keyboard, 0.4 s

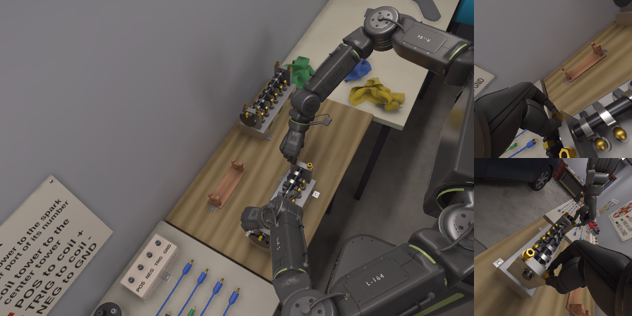R 94 954 612, 2 100 3, -47 4 -88, 0, tips 8 30 103, 14 48 105, 5 36 54, -8 33 49, -18 33 45. L -40 954 395, 3 100 -1, 91 -4 -42, 0, tips 10 -29 104, 14 -48 105, 6 -37 55, -8 -34 50, -18 -33 45. Base. Camera 1108, -8 83 55, 99 10 0

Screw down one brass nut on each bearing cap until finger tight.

R> e2 thumb 2 0 0 middle 0 1 -1 ring -1 1 -2 little 0 1 -2 L> e2 x1 thumb 0 0 -1 middle 0 -1 -3 ring -1 -1 -1 little 0 -1 0
